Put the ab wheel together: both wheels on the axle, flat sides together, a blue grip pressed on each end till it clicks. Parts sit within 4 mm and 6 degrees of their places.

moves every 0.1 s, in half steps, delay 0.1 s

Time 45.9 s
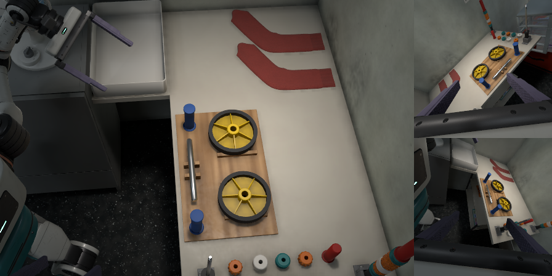C560 R435740315539565565592466479128e401751220 L447736444579559480454534418128e351758464

hold
B501500505
B505500517
B509500533
L500502502 B513501548
R502500502 B516501559
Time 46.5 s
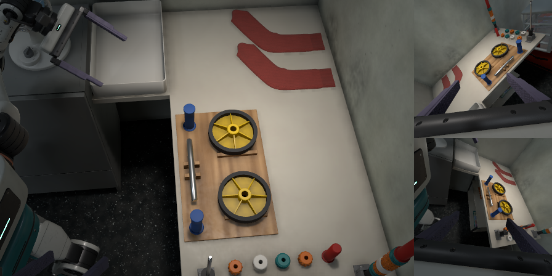C560 R438740318535565567593466484128e409751222 L443736448579559484458534416128e347758463

L500500502 B518501565
B519501568
L500500500 B519501566
B517501560
B513501550
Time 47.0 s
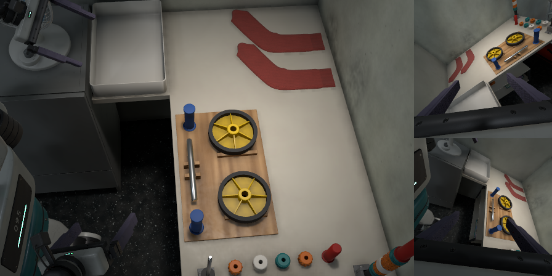C560 R451740340516566574594467509128e445751238 L422736467581559506482534408128e326758456

B509500536
B505500520
L502498498
R500500498
hold
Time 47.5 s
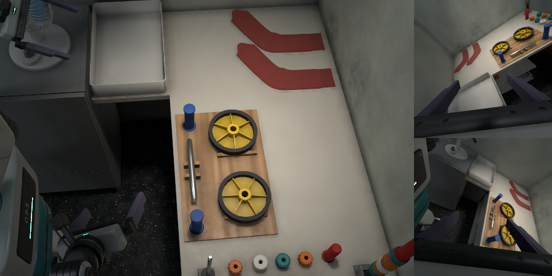C560 R454740349509566575593467518128e461751249 L413736472580559513490534406128e317758451

L500500498
hold
hold
R507508506498500502460 L516502493500500500460
R516520512495502503460 L538506484498502502460
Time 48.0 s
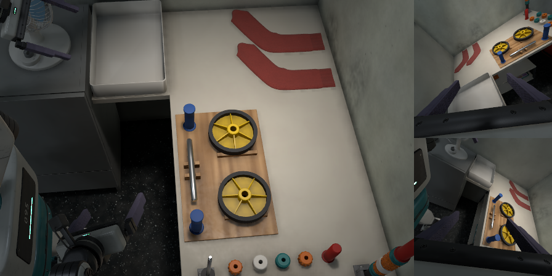C560 R454740349510566575593466518128e460751248 L414736471580558513491534406128e317758451

R526534522495502505460 L566512472496504501460
R534544530492502506500 L588514462496504501500
R540550534490504506460 L604518456495504503460
R544554534490506506460 L609518453495506503460e565462556
R545556537490504508460 L609520453494506501460e578468554
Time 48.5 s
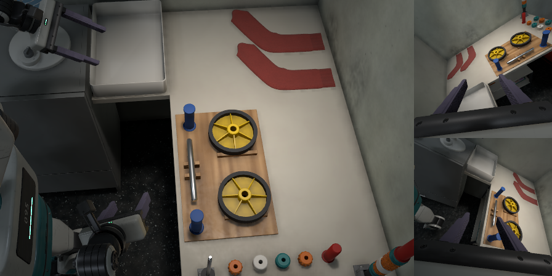C560 R463751356508571570595473517063e462754253 L436740462579561508486530406076e325750460

R543554536490504508500 L611522455494506501470
R543554536488504506500 L611530461494506501500
R543554536488504506500 L610534467494506501500
R543554536490504508500 L610538474493508503500
R544554534490506508500 L612540476491508502500
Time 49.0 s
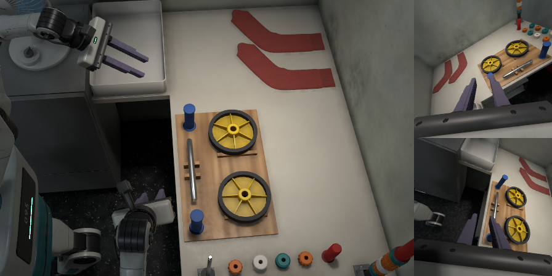C560 R475767366504579561597482517033e464757263 L466748451577563499480524405035e349741473

R544554534490506506500 L609546479491506502500
R541554536490504506500 L606548485493506503500
R543554536490504508500 L604554495493508503500
R543552536490504508500 L600564502491508502500
R543552536490504506500 L596570511491508502500
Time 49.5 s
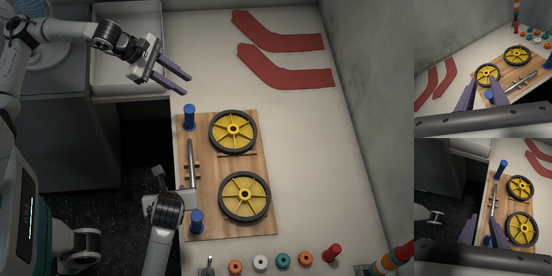C560 R487782376499585553599492514033e465758275 L495761446574566488472515405035e376742477

R542552534490504506500 L590574518491508502500e568518491
R542552534490504506500 L582578529491508502500e558516488
R537552535491504504500 L573580539491508502500
R526550530493504503500 L558586550491508502500
R517546526496504501500 L549588556493508503500
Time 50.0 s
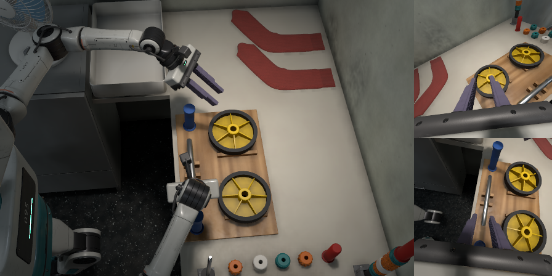C560 R497795385496589546599499512033e465757291 L516780451571567477464506407035e394748474

R508536518 L544580549493506503500
R502522511500500500500 L540570534496504501500
R501510504 L531550517
L521530505500500500500
L512512503
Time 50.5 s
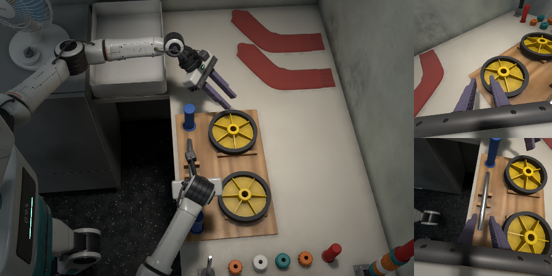C560 R499803389495590544599500511033e464759297 L528801461568567469459500409035e408756467

hold
hold
hold
R499510506 L512512494
R497524512 L525524487
R498540518 L537536482
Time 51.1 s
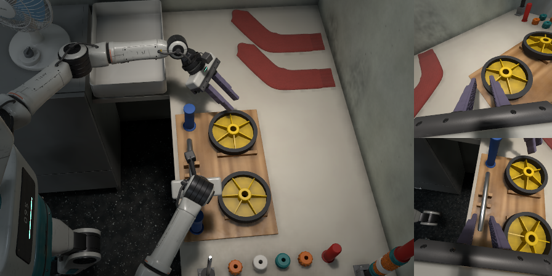C560 R498805390495590544599500511033e463759297 L531804460568567469459500409035e411757465

R499546522 L541540483
R497544522 L532532485
R498538518 L518520492
R499528512 L509508498
R498516508500500500467 L502502498500498500464
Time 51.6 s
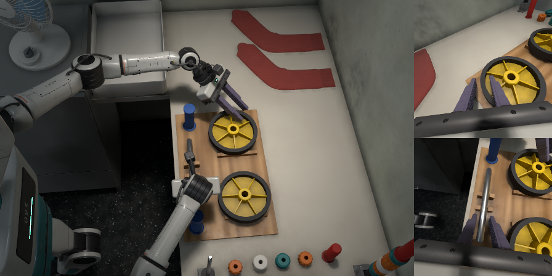C560 R498816395495590544599500511033e461763302 L538812457568567469459500409035e420761458

R499508504 L502500498
R499504504 L502502500500500500500
hold
hold
hold
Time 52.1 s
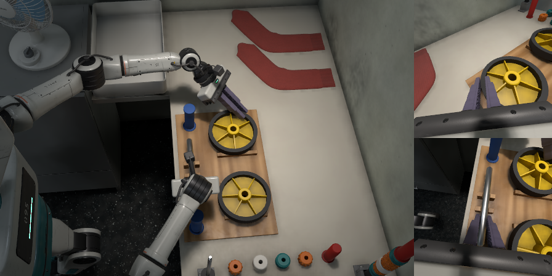C560 R498818396495590544599500511018e460764304 L539812456568567470459500409012e421761457

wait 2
R500494500 L500490498
R500488500 L500478500
R500478500 L495460503493494505500
R500470500 L486450507485488511500
R504464499500500498500 L475444511475480519500
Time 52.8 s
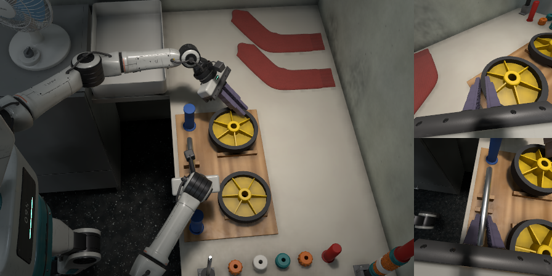C560 R498815396495590543599500511018e461762304 L538807457567568470462496408012e420759458

R511460496501500494500 L466448515466470525500
R524456495502500490500 L460454514460464530500
R535456491503500486500 L457460509458464534500
R541452491502500482500 L454462502458464534500
R543450489502500480500e507484489 L453464498458462534500
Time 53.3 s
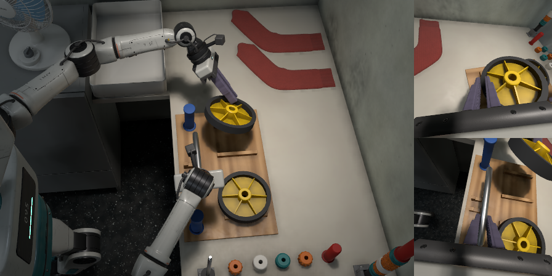C560 R504803395503590544599491511018e462757302 L528794460558573465496459409012e418751462

R541448491503500476500 L451464489458462534500
R539446492504500474500 L450466487458464534500
R537442492504500474500 L449468480458464532500
R532442495504500472500 L448472476458462534500
R528444496505500470500 L447474470458464534500
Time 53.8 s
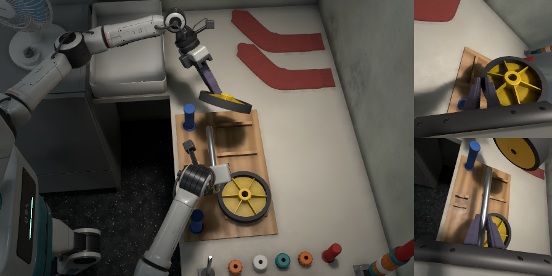C560 R515789392524585547594468510018e464752298 L515786457549575455542435437012e411747466

R519446498505500468500 L448474466456464531500
R508448500505500468500 L445476461456462531500
R499450504503498468500 L444478457458464534500
R490454506503498470500 L445482451460466532500
R484462507504500472500 L449486452463468529500
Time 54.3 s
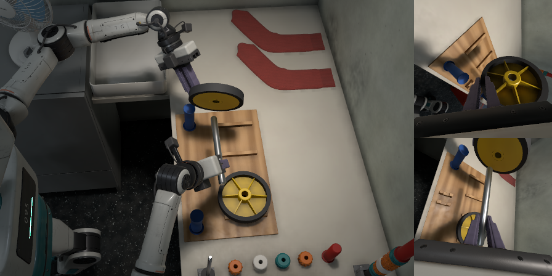C560 R518776393545574549582444509018e466748291 L501780448545570444575437480012e399746472

R482472506503500478500 L459488462470476522500
R487482505501500486500 L475492476480484514500
L489496487490492506500
hold
R498498500 L500498500498502498500
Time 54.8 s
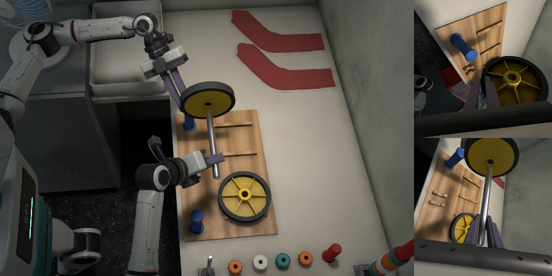C560 R515769394557565550571430508018e466747288 L492778439544565438586451510012e388746475

hold
hold
L502498492
L504496484
L503496476500502498500
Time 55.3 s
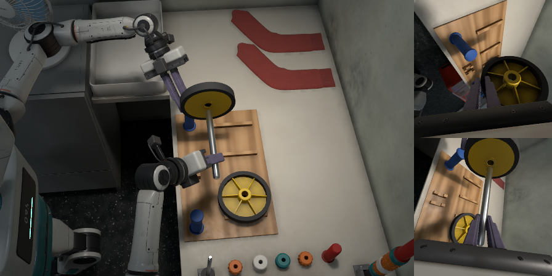C560 R515769394557565550571430508018e466747288 L493778438544564437586450509012e389746475

L502498474e504494501
L502498472e502492500
L505496468
L504498456
L506498444
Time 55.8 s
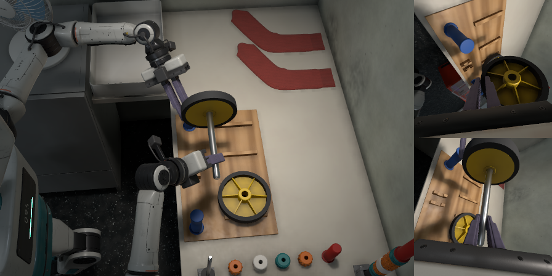C560 R515769394557565550571430508018e466747288 L494778429544564437586450509013e390745475

L507498434
L508498430
L507496432
R500498500502500498500 L507496442
L505498460
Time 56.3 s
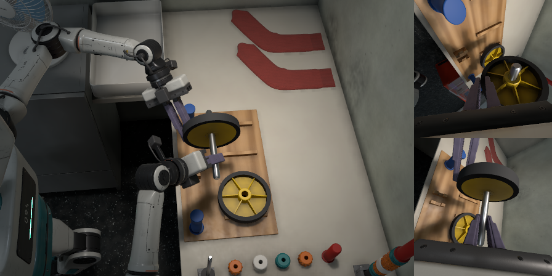C560 R515769394557565551571430508018e466747288 L495778412544565437586450509013e394746474

L503500478500500500523
R498498502 L500498490
L501498496
hold
hold
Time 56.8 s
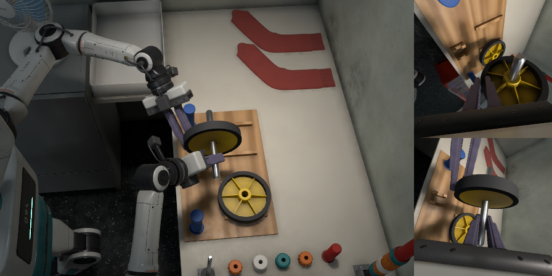C560 R515769394558564550571430508018e467747288 L496777407543565437586450509025e397746473

L498502500
hold
hold
hold
hold
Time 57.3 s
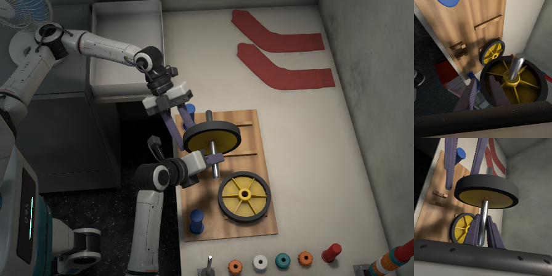C560 R515769394558564550571430508018e466747288 L496778407544565437586450509036e396746473

L491488512500500498500
L488474526499500496512
L497464540502500484500
L511460552503500468500
L526460557504500456500
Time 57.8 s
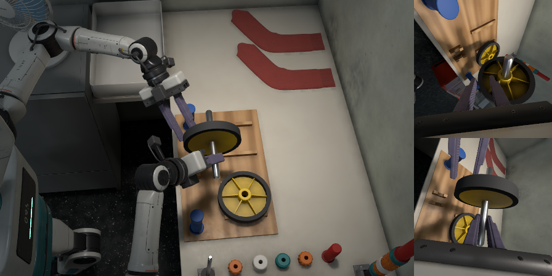C560 R515769394558564550571430508018e467747288 L495772414549561438581442508036e392745474

L539464554505500450500
L545476535504498456500
L547494511503498468500
L548508486502500484500
L543518471
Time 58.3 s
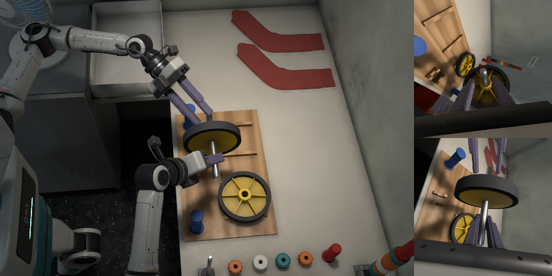C560 R515769394558564550571430508018e467747288 L507766423569541440555417506048e386747475

L530518474
L516510483500498498460
L508504492500498498460
L503502495500500500460
hold
